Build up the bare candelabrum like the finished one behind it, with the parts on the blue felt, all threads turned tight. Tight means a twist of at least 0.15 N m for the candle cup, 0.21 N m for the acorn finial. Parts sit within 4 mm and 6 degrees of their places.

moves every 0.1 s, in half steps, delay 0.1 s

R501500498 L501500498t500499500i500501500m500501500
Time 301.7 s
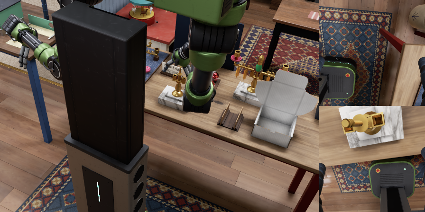C542 R538754592497599514585510449126t500425646i512574647m488574647e547704488 L361749611496599511544492589126t500575645i512426647m488426647e420704532

R503498488504498500500 Lt500491500i500509500m500509500
R509494473510494498500 Lt500488500i500512500m500512500
R509490447519484482500 L502500496t500489500i500511500m500511500
R507486423527476457500 Lt500489500i500511500m500511500
R522478403526478444500 Lt500489500i500511500m500511500
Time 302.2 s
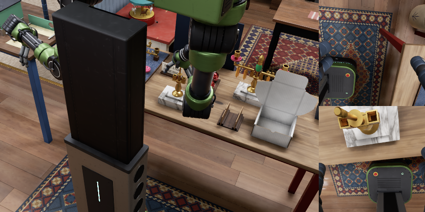C542 R539753585505597524590506457126t500425646i512574647m488574647e545708478 L362749611496599511544492590103t500561646i512440647m488440647e420704532

R558470390519488445500 Lt500489500i500511500m500511500
R592466387505502457500 Lt500489500i500511500m500511500
R611468388496514468500 Lt500489500i500511500m500511500
R618470392491522475500 Lt500489500i500511500m500511500
R618472392489526480500 Lt500489500i500511500m500511500
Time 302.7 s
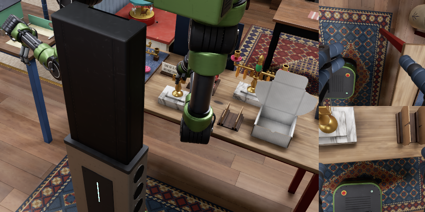C542 R558745562535589529587479456126t500425646i512574647m488574647e543711454 L362749611496599511544492590069t500544646i512457647m488457647e420704532

R616474386486530483500 Lt500489500i500512500m500512500
R611474382484534487500 Lt500488500i500512500m500512500
R608476379481536490500 Lt500488500i500512500m500512500
R605478375480538491500 Lt500491500
R604482375480542491500 Lt500491497i500507498m500507498
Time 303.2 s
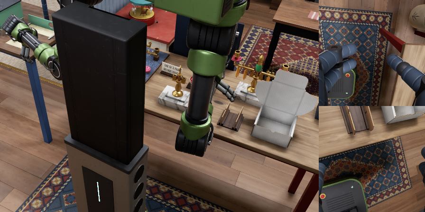C542 R582739536549587508572465440126t500425646i512574647m488574647e539710443 L361749611496599511544492590035t500527646i512474647m488474647e420704532

R601484371477544492500 Lt500496500i500504500m500504500
R599486370477546492500 Lt500493498i500505499m500505499
R595488369476546494500 Lt500485495i500511497m500511497
R590492375476546494500 Lt500497499i500503499m500503499
R584496384476542494500 Lt500492498i500507498m500507498
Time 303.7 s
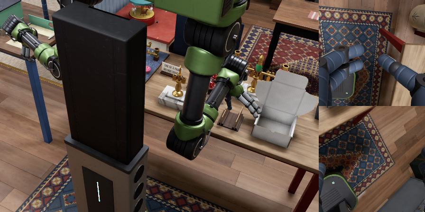C542 R603735508550584478548452427126t500425646i512574647m488574647e534709442 L362749611496599511544492590012t500513642i512484644m488484644e420704532

R575500401478536495500 Lt500508503i500496502m500496502
R563502418482530497500
R550502439486524498500 Lt500508503i500495502m500495502
R536502457490516498500
R523504473494510498500
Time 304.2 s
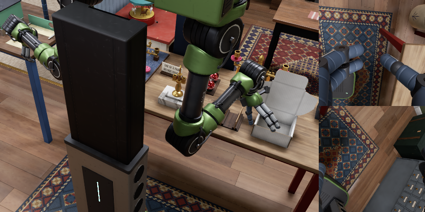C542 R616735491545578458531441425126t500425646i512574647m488574647e535710447 L362749611496599511544492590024t500521645i512480646m488480646e420704532

R511504485
R505502493498502499500
hold
hold
hold
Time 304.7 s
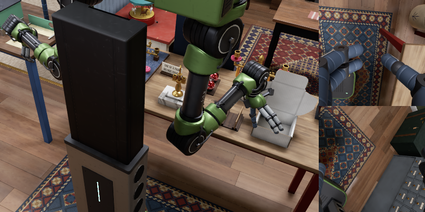C542 R617735489545577455529440426126t500425646i512574647m488574647e535710448 L362749611496599511544492590024t500521646i512480647m488480647e420704532

hold
hold
R502506496 L502500496
L501500494
hold
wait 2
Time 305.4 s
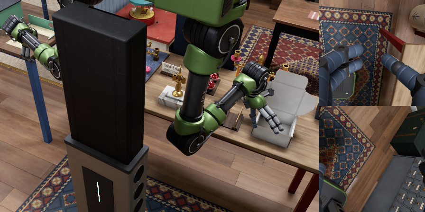C542 R617735489545577455529440426126t500425646i512574647m488574647e535710448 L362749611496599511544492590024t500521646i512480647m488480647e420704532

B500501499
B502504492
B505511480
B508518467
B511525454
B514530444
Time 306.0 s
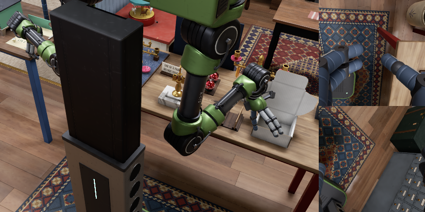C542 R616735483542578453524440423126t500425646i512574647m488574647e529710449 L369748623497599511550492586024t500521646i512480647m488480647e422704544

B516535435
B518538428
L502502501 B519541424
B520541423
B519540424
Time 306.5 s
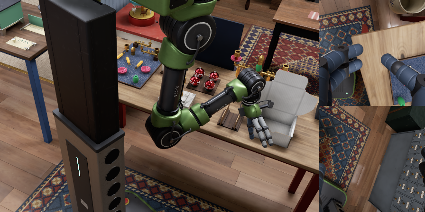C542 R604735469529577443504440420126t500425646i512574647m488574647e512710457 L401749666500599511570492571024t500521646i512480647m488480647e433704577

B519538427
B517536432
B515531441
B511526451
B508520463
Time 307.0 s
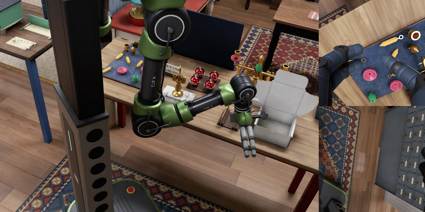C542 R591735458514577438484440422126t500425646i512574647m488574647e499710468 L443749699502599511585492551024t500521646i512480647m488480647e451704602

B505513476
B503505489
hold
hold
hold
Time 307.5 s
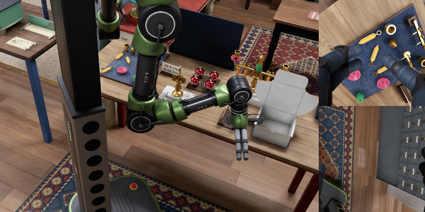C542 R587735455510577437479440423126t500425646i512574647m488574647e497710470 L454749705503599511588492546024t500521646i512480647m488480647e455704606

hold
hold
hold
hold
hold
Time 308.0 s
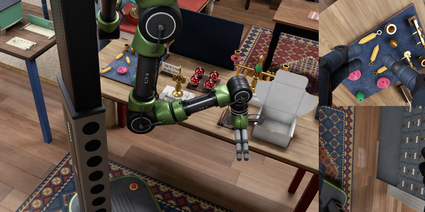C542 R587735455510577437479440423126t500425646i512574647m488574647e497710470 L454749705503599511588492546024t500521646i512480647m488480647e455704607

hold
R499506497 L499502497
R499514497e502512501 L499512497e499512502
R498528499e502528501 L498528499e499526502
R499546497e502544501 L499544497e500542500
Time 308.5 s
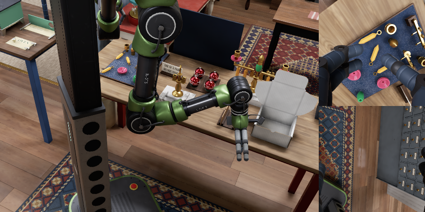C542 R588737455510577437479440423126t500425646i512574647m488574647e497712470 L454750705503599511588492546024t500521646i512480647m488480647e455705607

R499560497e500550500 L499558497e500550500
R499566497e498552499 L499562497e500552500
R499560497e500552500 L499558497e500552500
R499554497e502552501 L499552497e500552500
R499554497e502552501 L499554497e500552500
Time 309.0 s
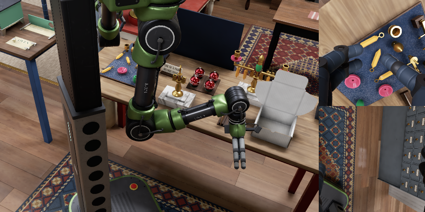C542 R587749455510577437479440423126t500425646i512574647m488574647e496723470 L454762705503599511588492546024t500521646i512480647m488480647e455717607

R499554497e502552501 L499552497e500552500
R499554497e502552501 L499552497e500552500
R499552497e502552501 L499550497e500552500
R499554497e502552501 L499552497e500552500
R499552497e502552501 L499550497e500552500
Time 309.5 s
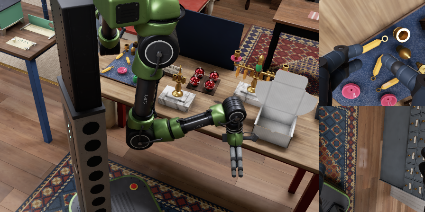C542 R587760455510577437479440423126t500425646i512574647m488574647e496734470 L454774705503599511588492546024t500521646i512480647m488480647e455728606

R499544497e506552501 L499544497e499550502
R499530497e506542501 L501528498e499540502
hold
hold
hold
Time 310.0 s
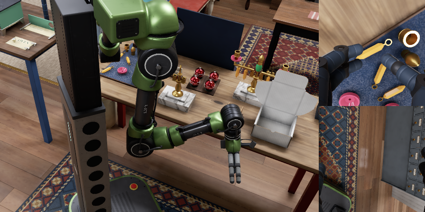C542 R587767455510577437479440423126t500425646i512574647m488574647e497742470 L454780705503599511588492546024t500521646i512480647m488480647e455735607

hold
hold
L513498505511496500500
L528496516524492499500
L549492527541484496500
L562486537551474493500
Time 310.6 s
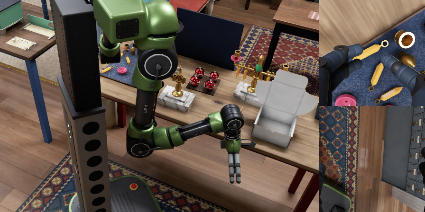C542 R587767455510577437479440423126t500425646i512574647m488574647e497742470 L457780707503598519587488548024t500521646i512480647m488480647e457737602

L583480551540458487500
L599476564522446479500
L608476574502440475500
L605482575491442476500
L585490565471454487500
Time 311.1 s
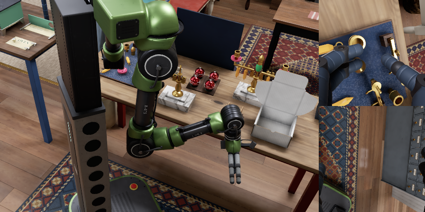C542 R588767455510577437479440423126t500425646i512574647m488574647e497742470 L477776720503593538563469571024t500521646i512480647m488480647e463737603

L564498549451468497500
L540506532444478504500
L526512522447484506500
L513516510463488506500
L507516503477492503500
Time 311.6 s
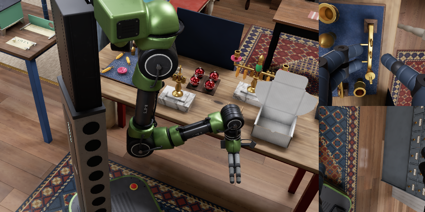C542 R587767455510577437479440423126t500425646i512574647m488574647e497742470 L488777729498600505545497589024t500521646i512480647m488480647e470724627

L503512499
hold
hold
L499500497
hold
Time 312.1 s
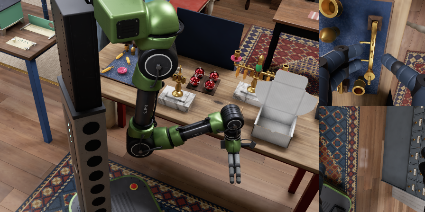C542 R587767455510577437479440423126t500425646i512574647m488574647e497742470 L489778729497600498543503590024t500521646i512480647m488480647e471722629

L499504497
L499522497
L497542497
L497560497
L497568497502500501500
L497562497
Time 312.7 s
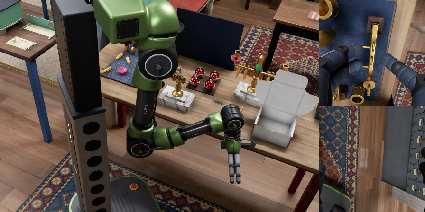C542 R587767455510577437479440423126t500425646i512574647m488574647e497742470 L489788729497600498543503590024t500522646i512480647m488480647e471722630

L499548497t500495500i500504500m500504500
L499528497t500494500i500505500m500505500
Lt500494500i500505500m500505500
Lt500494500i500505500m500505500
Lt500494500i500505500m500505500
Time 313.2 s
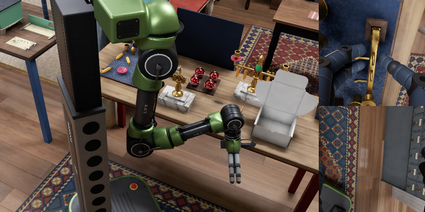C542 R587767455510577437479440423126t500425646i512574647m488574647e497742470 L489794729496600498543503590013t500515646i512485647m488485647e471722630

Lt500499500i500505500m500505500
Li500505500m500505500
Li500505500m500505500
Lt500497499i500501500m500501500
Lt500487495i500507497m500507497
